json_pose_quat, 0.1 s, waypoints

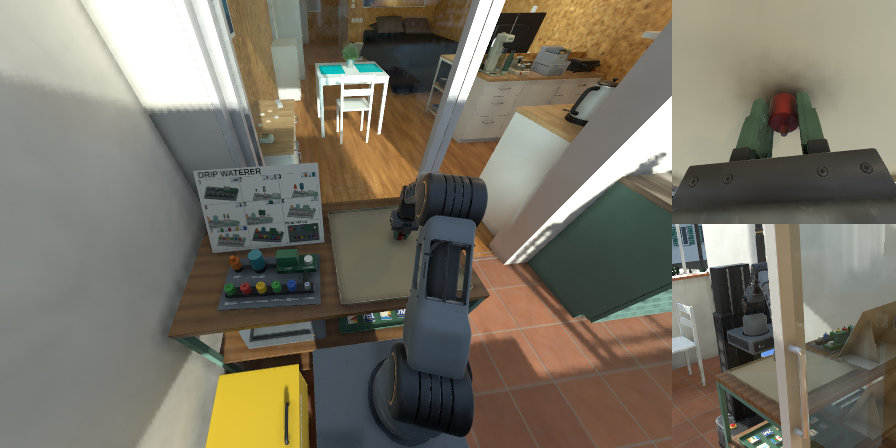R 547 -160 33, 1 0 -100, -15 -99 0, 27. Base. Head -7 47. Camera 20 156 693, 68 -8 -73, -12 -99 0
{"arm": {"position": [0.547, -0.160, 0.033], "rotation": [0.001, 0.997, -0.073, 0.005], "gripper": 0.027}, "base": [0.000, 0.000, 0.000], "head": [-0.123, 0.819]}

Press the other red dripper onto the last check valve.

{"arm": {"position": [0.526, -0.114, 0.057], "rotation": [0.003, 0.997, -0.071, 0.001], "gripper": 0.000}, "head": [-0.119, 0.820]}
